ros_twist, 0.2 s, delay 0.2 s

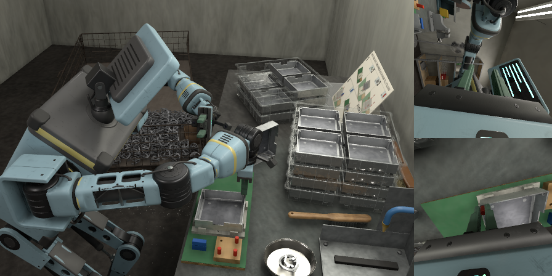R 579 81 86, 0 0 -100, 5 -100 0, 10. L 409 181 243, 4 -95 31, -3 31 95, 40. Base. Camera 662 -1001 989, -16 82 -54, 98 19 0

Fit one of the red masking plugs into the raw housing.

right_twist: {linear: {x: 0.001, y: 0.001, z: 0.002}, angular: {x: 0.00, y: 0.00, z: 0.00}}
right_gripper: {position: 0.026}
left_twist: {linear: {x: 0.000, y: 0.000, z: 0.000}, angular: {x: 0.00, y: 0.00, z: 0.00}}
left_gripper: {position: 0.040}
cmd_vel: {linear: {x: 0.000, y: 0.000}, angular: {z: 0.00}}
